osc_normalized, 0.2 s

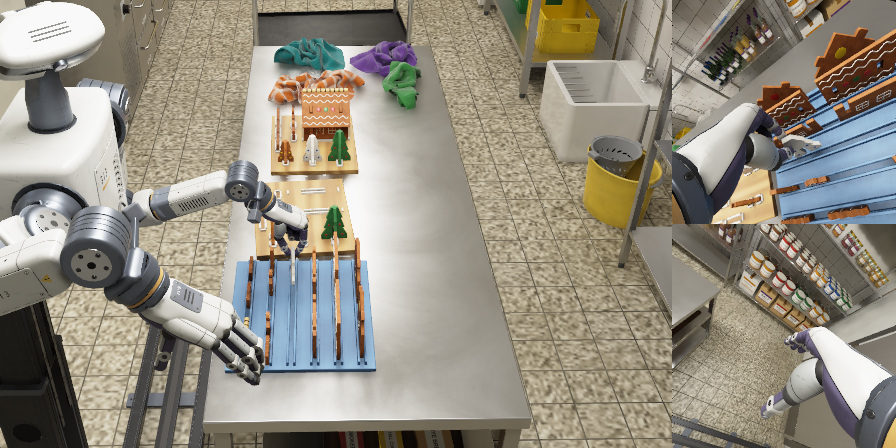R 365 -507 1430, 0 0 -100, 100 0 0, 96, tips 15 -12 123, 21 106 124, 4 106 125, -13 107 122, -28 104 102. L 436 290 986, 0 0 -100, -99 -14 0, 0, tips 15 -38 124, 16 -56 125, 7 -44 67, -9 -40 59, -21 -39 54. Base. Camera 511 -1254 2189, 1 81 -59, 100 -1 1

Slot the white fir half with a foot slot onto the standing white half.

[0.000, 0.000, 0.000, 0.000, 0.000, 0.000, -1.00, 0.000, 0.000, 0.000, 0.000, 0.000, 0.000, 0.000, 0.000, 0.000, 0.000, 0.000, 0.000, 0.000, 0.000, 0.000, 0.003, 0.068, 0.140, 0.000, -0.004, 0.232, 0.99, 0.000, 0.000, 0.000, 0.000, 0.000, 0.000, 0.000, 0.000, -0.011, 0.000, -0.006, -0.009, -0.001, -0.007, -0.012, 0.000, 0.000, 0.000]
